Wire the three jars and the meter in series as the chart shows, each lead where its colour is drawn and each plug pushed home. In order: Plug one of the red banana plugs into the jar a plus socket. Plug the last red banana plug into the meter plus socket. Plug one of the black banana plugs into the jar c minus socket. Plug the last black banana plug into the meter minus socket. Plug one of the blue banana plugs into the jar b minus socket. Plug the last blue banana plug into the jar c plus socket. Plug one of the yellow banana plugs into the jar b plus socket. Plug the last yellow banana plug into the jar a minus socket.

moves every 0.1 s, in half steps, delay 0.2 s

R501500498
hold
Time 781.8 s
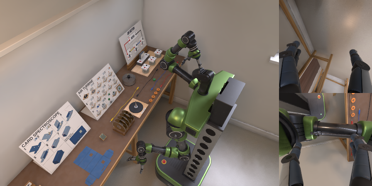C547 R596734534500600500421500561126t500425646i512574647m488574647e555755572 L482897407453588493571533438126t500575645i512426647m488426647e581855415

hold
hold
hold
R503498499
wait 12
R500498500498500499500t500501500i500499500m500499500 L503500497t500499500i500501500m500501500
R490488507490500489500t500509500i500491500m500491500 L508510493501496498500t500491500i500509500m500509500
R481478518479502478500t500512500i500488500m500488500 L512520488501494494500t500488500i500512500m500512500
R475474522470502469500t500511499i500489499m500489499 L516528485501492492500t500489500i500511500m500511500
R475474522467504466500t500510499i500490499m500490499 L516532483502490490500t500489500i500511500m500511500
R480478515467504466500t500511500i500489500m500489500 L519532482502490490500t500489500i500511500m500511500
R484480510467504466500t500512500i500488500m500488500 L521532483500490489500t500489500i500511500m500511500
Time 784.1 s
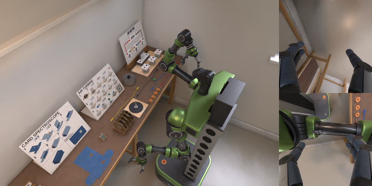C547 R593730536513598488422518561105t500438646i512560647m488560647e554762572 L484900405456589492574531440106t500562646i512439647m488439647e581855416

R488480508467502466500t500512500i500488499m500488499 L521530483500490489500t500489500i500511500m500511500
R489480506468502464500t500512495i500488494m500488494 L521530483500490491500t500489496i500511495m500511495
R490478507468502464500t500512489i500487488m500487488 L521530483501490492500t500489492i500511491m500511491
R491478505468502464500t500513485i500487486m500487486 L523532484502490490500t500487485i500513485m500513485
R491476505468502464500t500511489i500489490m500489490 L524530487502488490500t500488487i500512488m500512488
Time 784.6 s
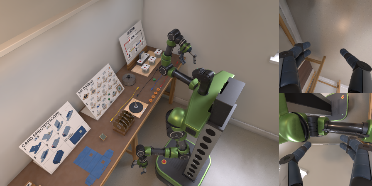C547 R590726538536586465433550554067t500457643i512541643m488541643e554773571 L488907402463592490580526446069t500544644i512458644m488458644e581855418

R491474505468502464500t500511494i500490495m500490495 L524530487502488490500t500489492i500511493m500511493
R489474504469502462500t500510498i500491499m500491499 L524530487502490490500t500490497i500510498m500510498
R487472505469502462500t500506500i500495500m500495500 L524530487502490490500t500499498i500504499m500504499
R486472507469502462500t500501500i500499500m500499500 L525530487502490490500t500493496i500508497m500508497
R485472509470502465500t500504498i500497499m500497499 L523526488501490492500t500498499i500502499m500502499
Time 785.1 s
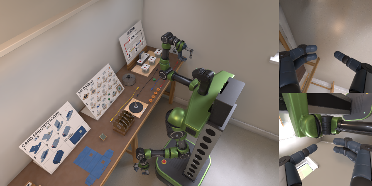C547 R588720539558561445453580538030t500476630i512523631m488523631e555785569 L493914399471595489586520454033t500526629i512476631m488476631e580855419

R488480508478500475500t500501500i500499500m500499500 L518518490t500491497i500505498m500505498
R494488504487500485500t500503499i500497499m500497499 Lt500500502i500500501m500500501
Rt500505498i500496499m500496499 L505504498t500499500i500502500m500502500
Rt500500501i500500501m500500501 Lt500494498i500506499m500506499
Ri500501501m500501501 Lt500500501i500499501m500499501
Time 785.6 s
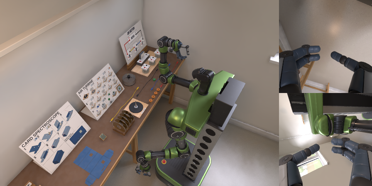C547 R586715541566541437468591526024t500479628i512520630m488520630e556792568 L496918397475596488589518458025t500522628i512480629m488480629e580855420

hold
Rt500499500i500501500m500501500 Lt500504503
hold
R504500495
hold
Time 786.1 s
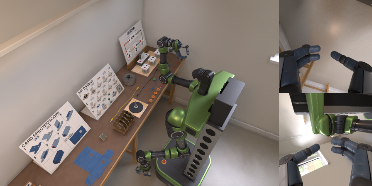C547 R586715541566541437468591526026t500478629i512521631m488521631e556792568 L497918397475596488589518458025t500522629i512479630m488479630e580855420

hold
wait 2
R503498499 L500498500
R503492499 L500492500
R503486499e500486500 L500486500e496488498
R503476499e500476500 L501478498e496478498
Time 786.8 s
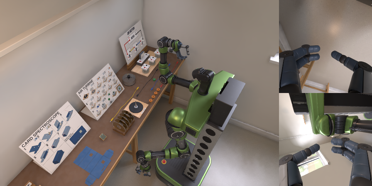C547 R586715540566541437468591526026t500478629i512521631m488521631e556792568 L496918397475596488589518458026t500522630i512479630m488479630e580855420

R503468499e500468500 L501470498e496466498
R502462496e500462500 L501462498e496460498
R502454496e500454500 L501454498e496454498
R502446496e500448500 L500446500e498450499
R503440499e499440502 L500438500e498448499
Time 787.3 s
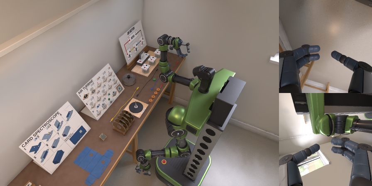C547 R586708540566541437468591526026t500478629i512521631m488521631e556786568 L496911397475596488589517458026t500522630i512479630m488479630e580848420

R503434499e498436504 L502434501e498448499
R503440499e499440502 L503440499e498448499
R501444498e500446500 L503446499e498448499
R501448498e500450500 L501448498e496448498
R501448498e500448500 L501448498e496448498
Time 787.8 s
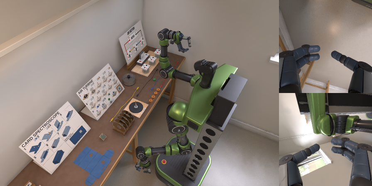C547 R586696540566541437468591526026t500478629i512521631m488521631e556773568 L497899397475596488589518458026t500522630i512479630m488479630e580837420

R503448499e500448500 L501446498e496448498
R503446499e500446500 L500446500e496448498
R503448497e500448500 L500448500e496448498
R502446496e500446500 L500446500e496448498
R502446496e500448500 L501448498e498448499
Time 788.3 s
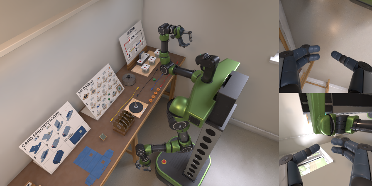C547 R586685540566541437468591526026t500478629i512521631m488521631e556762568 L496888397475596488589517458026t500522630i512479630m488479630e580826420

R501448498e500448500 L501448498e498448499
R503448499e500448500 L503448499e498448499
R503450499e500450500 L503448499e498448499
R503448499e500448500 L503448499e496448498
R503448499e500448500 L501448498e496448498
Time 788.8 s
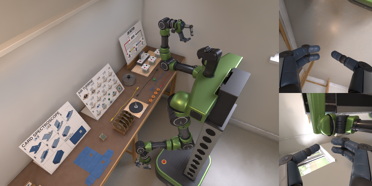C547 R586674540566541437468591526026t500478629i512521631m488521631e556751568 L497877397475596488589518458026t500522630i512479630m488479630e580815420

R502444496e500444500 L500446500e496448498
R502444496e500444500 L500446500e496448498
R502446496e500446500 L500446500e496448498
R503448499e500448500 L501446498e496448498
R503448499e500448500 L501448498e496448498
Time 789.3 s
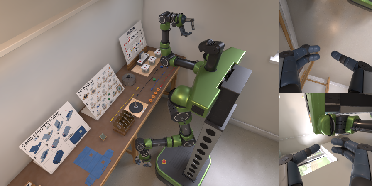C547 R586663540566541437468591526026t500478629i512521631m488521631e556740568 L496866397475596488589517458026t500522630i512479630m488479630e580804420

R503448499e500448500 L501448498e496448498
R503448499e500448500 L503450499e496448498
R502446496e500446500 L503446499e498448499
R502448496e500448500 L503446499e498448499
R502448496e500448500 L501448498e496448498
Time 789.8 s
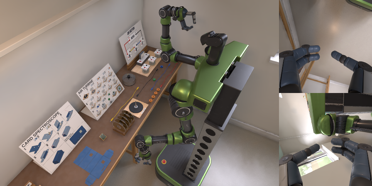C547 R586652540566541437468591526026t500478629i512521631m488521631e556729568 L496855397475596488589517458026t500522630i512479630m488479630e580793420

R503448499e500448500 L501448498e496448498
R503446499e500446500 L501446498e496448498
R503446499e500446500 L500446500e496448498
R503446497e500446500 L502446501e496448498
R503448497e500448500 L503448499e496448498
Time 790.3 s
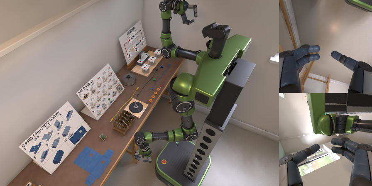C547 R586640540566541437468591526026t500478629i512521631m488521631e556718568 L496843397475596488589518458026t500522630i512479630m488479630e580782420

R502446496e500446500 L503446499e496448498
R501446498e500446500 L501446498e496448498
R501446498e500446500 L501448498e496448498
R503448497e500448500 L501448498e496448498
R503448497e500450500 L501450498e496448498
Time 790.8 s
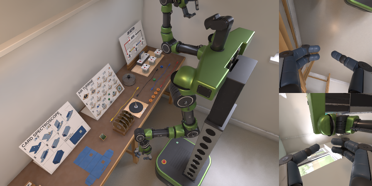C547 R586630540566541437468591526026t500478629i512521631m488521631e556707568 L496833397475596488589517458026t500522630i512479630m488479630e580771420

R503448497e500448500 L501448498e496448498
R503450499e500450500 L503450499e496448498
R503454499e503454499 L503454499e496448498
R503462499e503462497 L503462499e496450498
R502470496e501470498 L501470498e496462498
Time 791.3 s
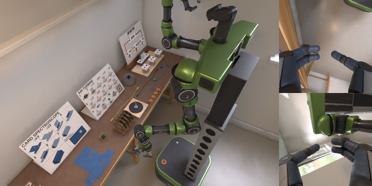C547 R586620540566541437468591526026t500478629i512521631m488521631e556697568 L496822397475596488589517458026t500522630i512479630m488479630e580760420

R502478496e501478498 L500478500e496476498
Le496488498
hold
L501496498
hold
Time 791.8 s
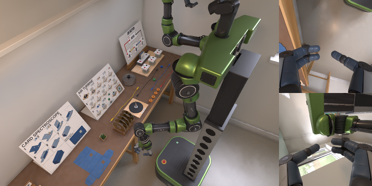C547 R586616540566541437468591526026t500478629i512521631m488521631e556693568 L496818397475596488589517458026t500522630i512479630m488479630e580755420

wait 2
R500486500490500489500
R494476504479500478500
R488470508473500468500
R482468511470500465500
R478468514469500462500
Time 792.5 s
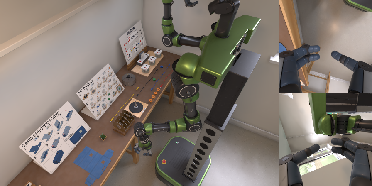C547 R585612541570529434477596518026t500478629i512521631m488521631e557697567 L496818397475596488589518458026t500522630i512479630m488479630e580755420

R475468517468500464500
R473470521468500464500
R470472524468500464500
R466474526466500463500
R461476528466500463500
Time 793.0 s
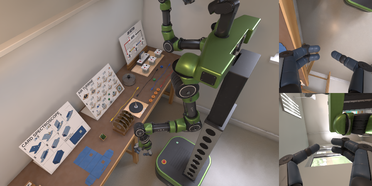C547 R580606545573498432500600497026t500478629i512521631m488521631e560707563 L496818397475596488589518458026t500522630i512479630m488479630e580755420

R457480531466498463500
R456484535469498462500
R455488537468498464500
R451492540468500464500
R451496541466500463500
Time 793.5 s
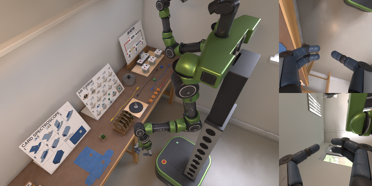C547 R570600552567460438529592472026t500478629i512521631m488521631e564718558 L496818397475596488589518458026t500522630i512479630m488479630e580755420

R451498541466500463500
R451502541466498463500
R451506540468498464500
R451512540468498464500
R453514540467500466500
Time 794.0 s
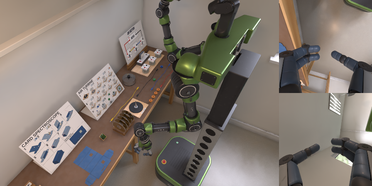C547 R560600561554433450549574454026t500478629i512521631m488521631e569727553 L496818397475596488589518458026t500522630i512479630m488479630e580755420

R453520540465500465500
R453524540466500463500
R452530538468498464500
R452534538468498464500
R453540536468500464500
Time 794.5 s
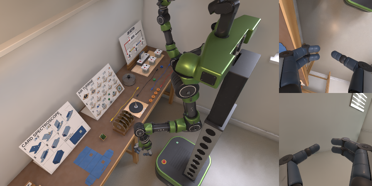C547 R548604571532410471567543439026t500478629i512521631m488521631e575735547 L496818397475596488589518458026t500522630i512479630m488479630e580755420

R455544537468500464500
R456550535468500464500
R456556535468498464500
R457564533466498463500
R457570533466498463500
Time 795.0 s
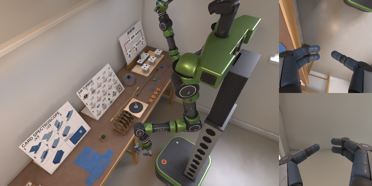C547 R538612579509401491574513434026t500478629i512521631m488521631e581743540 L496818397475596488589518458026t500522630i512479630m488479630e580755420

R460576530468500464500
R461582528468500464500
R462586527468500464500
R464592526468498464500
R468598523468498464500
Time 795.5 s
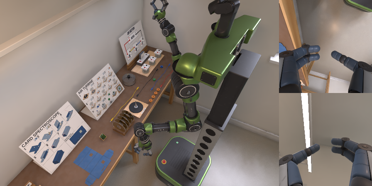C547 R528628587483403515573477435026t500478629i512521631m488521631e589749533 L496818397475596488589518458026t500522630i512479630m488479630e580755420

R469602521468498464500
R472608518468498464500
R476612515468500464500
R479618512469500462500
R482622510469500462500
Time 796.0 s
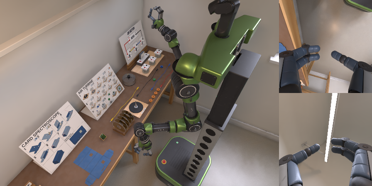C547 R520649592459416536563445445026t500478629i512521631m488521631e597753526 L496818397475596488589518458026t500522630i512479630m488479630e580755420

R487624505466498463500
R490628502466498463500
R494630499468498464500
R498632495469500462500
R503634493470500465500
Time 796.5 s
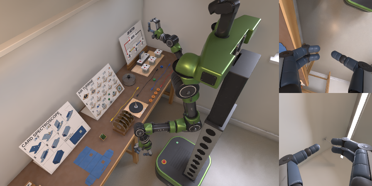C547 R516676594439441552545419462026t500478629i512521631m488521631e605757518 L496818397475596488589518458026t500522630i512479630m488479630e580755420

R508632488470500465500
R510632487472498465500
R512632483472498465500
R515632482472498465500
R518632480473500468500
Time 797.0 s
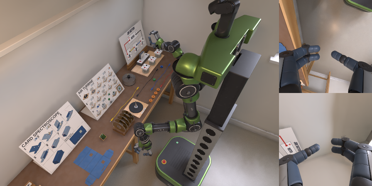C547 R517708593426474562520404483026t500478629i512521631m488521631e613759511 L496818397475596488589518458026t500522630i512479630m488479630e580755420

R523630478473500468500
R528628473475500469500
R531626470475498469500
R535624465475498469500
R539622463475498469500
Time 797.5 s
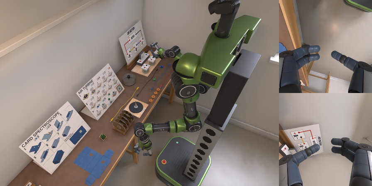C547 R520734589423500564499400500026t500478629i512521631m488521631e621759505 L496818397475596488589518458026t500522630i512479630m488479630e580755420

R542620460475498469500
R548618456475500469500
R552616453474500466500
R558610449474500466500
R561606447475498469500
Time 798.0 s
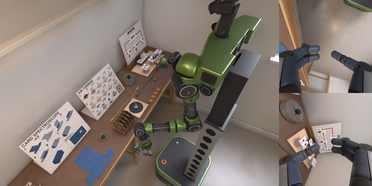C547 R529760581426529561477404518026t500478629i512521631m488521631e629758498 L496818397475596488589518458026t500522630i512479630m488479630e580755420

R565604444475498469500
R568600441475498469500
R572594438475498469500
R578590434474498466500
R581584431474500466500
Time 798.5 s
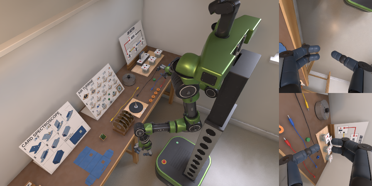C547 R542783569435556552456417534026t500478629i512521631m488521631e636757492 L496818397475596488589518458026t500522630i512479630m488479630e580755420

R584578430474500466500
R588570428474500466500
R591564425474498466500
R594558422474498466500
R591550425475498469500
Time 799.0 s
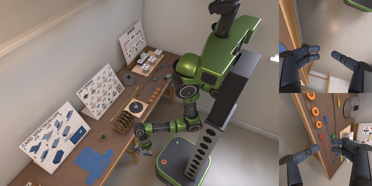C547 R559800554451578539438437548026t500478629i512521631m488521631e643754487 L496818397475596488589518458026t500522630i512479630m488479630e580755420

R566532446481500478500
R535516470
hold
R503500497499500497500
hold
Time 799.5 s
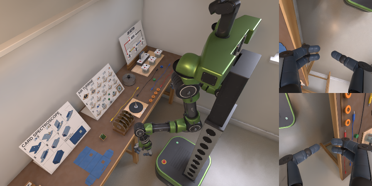C547 R574809542464589527429455555026t500478629i512521631m488521631e648752483 L496818397475596488589518458026t500522630i512479630m488479630e580755420

hold
R500500500
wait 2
R499500502
hold
R499500502
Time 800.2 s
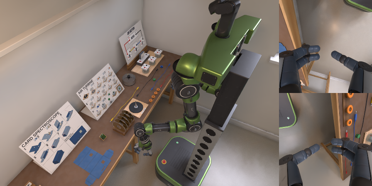C547 R574809542465590527429456555026t500478629i512521631m488521631e648752483 L496818397475596488589518458026t500522630i512479630m488479630e580755420

hold
R500500500
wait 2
R500496500 L502494501
R500482500e500482500 L502482501e498482499
R500464500e500464500 L502464501e498464499
R501446498e500450500 L501448498e498450499
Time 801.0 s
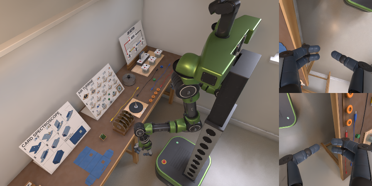C547 R574807542465590527429456555026t500478629i512521631m488521631e648752483 L497816397475596488589518458026t500522630i512479630m488479630e580755420

R503442499e500446500 L501442498e498448499
R503444499e500448500 L501444498e498448499
R502458501e498450499 L500456500e498452499
R500476500
hold
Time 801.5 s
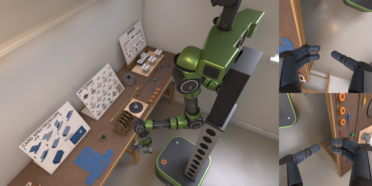C547 R574797542465590527429456555026t500478629i512521631m488521631e648741483 L497806397475596488589518458026t500522630i512479630m488479630e580744420

hold
hold
B500499500
B502495501
B504488502
B507481503
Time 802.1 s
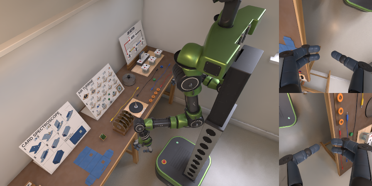C547 R574796543465590527429456555026t500478629i512521631m488521631e648739484 L497805398475596488589518458026t500522630i512479630m488479630e580742421

B509473504
B512466506
B514460507
B516454508
B517449508
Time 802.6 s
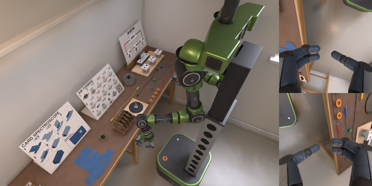C547 R577796556465590527428456553026t500478629i512521631m488521631e652739501 L502805409475596488590518459026t500522630i512479630m488479630e586742436

B519444509
B520441510
B522438511
B522435511
B523433511
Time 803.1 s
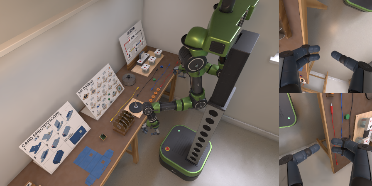C547 R583796588464590525426456551026t500478629i512521631m488521631e661739534 L515805439476596487591518463026t500522630i512479630m488479630e597742467

B523433511
B523434511
B522435511
L501500498 B522437510
B521440510
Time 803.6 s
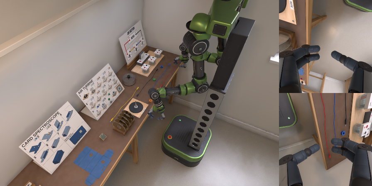C547 R589796621463590524424456548026t500478629i512521631m488521631e669739573 L526805469476596486592518466026t500522630i512479630m488479630e608742503

B520443509
B518447509
B516453508
L500500496501500498500 B514459507
B512464506
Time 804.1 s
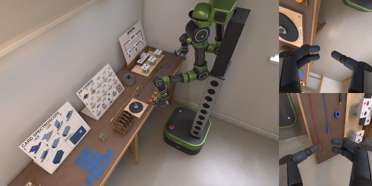C547 R593796655462590522422456545026t500478629i512521631m488521631e675739605 L536805501477596484594518470026t500522630i512479630m488479630e616742534

B510471505
B508479503
B505486502
L500502496 B502493501
hold
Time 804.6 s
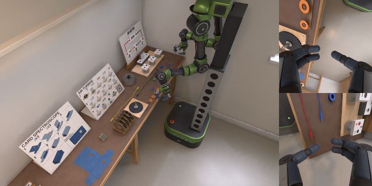C547 R595796668462590521422456544026t500478629i512521631m488521631e677739621 L540805513478596484594517471026t500522630i512479630m488479630e619742549

hold
R502508496499500497500 L470506524503504503500
R504520500498500495500 L440510556504510506500
R504530502496500494500 L428508591507514510500
R504534502494500493500 L441506612510516511500
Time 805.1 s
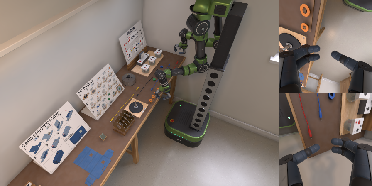C547 R595797668462590521421457544026t500478629i512521631m488521631e676740622 L538806515477596485594518470026t500522630i512479630m488479630e617743547

R504534500494500493500 L458500622512516512500
R507532499495500491500 L474496626514516513500
R507530499497500492500 L494492625515516511500
R507530499497500492500 L515488618517514510500
R505528498496500494500 L541480604516512507500
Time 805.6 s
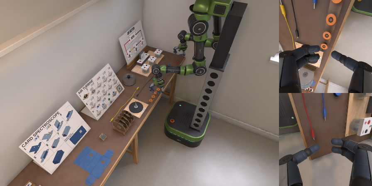C547 R596804669468593518419463545026t500478629i512521631m488521631e674741623 L527806542468595495588528461026t500522630i512479630m488479630e615744539

R504526500496500494500 L560476591517510506500
R504528500496500494500 L558484596516510503500
R504532500496500494500 L546500606516510498500
R505536498495500491500 L543526605513512491500
R505538498495500491500 L548552594508512482500
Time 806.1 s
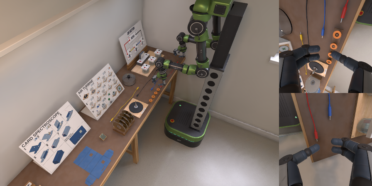C547 R597810668472595516417468546026t500478629i512521631m488521631e671742624 L535803561464593507584535458026t500522630i512479630m488479630e619742530

R505540498495500491500 L551580571504514477500
R504540500495500491500 L548592550499514478500
R504542500493500490500 L536584527497512481500
R504542500494500489500 L520566514496506485500
R503532499494500489500 L509542504497502488500
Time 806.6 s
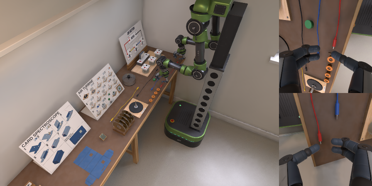C547 R598818668478597512415475547026t500478629i512521631m488521631e667743626 L545816578477597512583526451026t500522630i512479630m488479630e610744529

R503522499496500489500 L502524501496500489500
L501510498497500492500
hold
hold
hold
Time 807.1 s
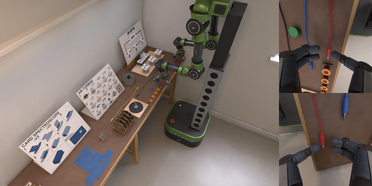C547 R598824668485598509414482548026t500478629i512521631m488521631e664744629 L546824579485598509584518449026t500522630i512479630m488479630e607745532

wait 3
R500498500
hold
hold
R502512496497502497500t500501499i500499499m500499499 L501512492497498497500t500498499i500501500m500501500
R501524494494502493500t500504499i500497499m500497499 L502524486494496493500t500496498i500502499m500502499
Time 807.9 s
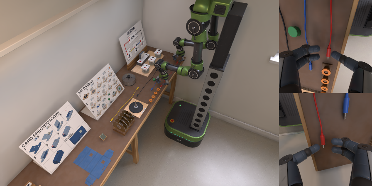C547 R598824668485598509414482548026t500478629i512521631m488521631e664744629 L546824579485598509584518449026t500522630i512479630m488479630e607745532

R500530496493502490500t500501500i500499500m500499500 L501528487493496490500t500499499i500501500m500501500
R499526497493500490500t500502499i500498499m500498499 L501526494493498490500t500501501
R501522498493500490500t500499501i500500501m500500501 L499522497495498491500
R501520498493500490500 L501520498495500491500
R501518498493500490500 L501518498495500491500
